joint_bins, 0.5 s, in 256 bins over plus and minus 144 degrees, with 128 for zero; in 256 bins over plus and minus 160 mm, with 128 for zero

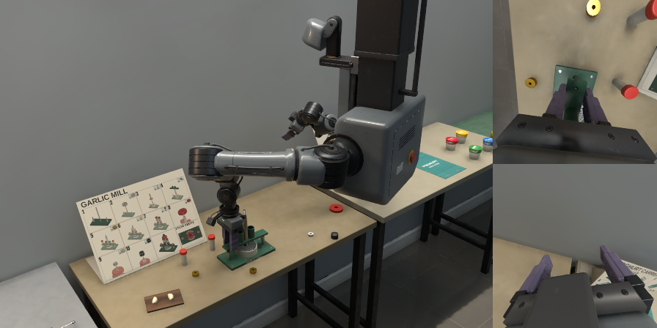R joints 20 48 -27 134 21 -101 2, 514 -338 1140, 71 -40 -58, -3 -84 54, 94. L joints 96 36 -125 107 -60 -5 50, 434 215 895, 1 3 -100, 95 -32 0, 34. Torso joints 474. Base. Camera -520 1369 1919, 54 -72 -43, -81 -58 -4

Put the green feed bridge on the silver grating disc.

128 128 128 128 128 128 128 255 127 128 128 127 129 127 127 1 128 128 128 128
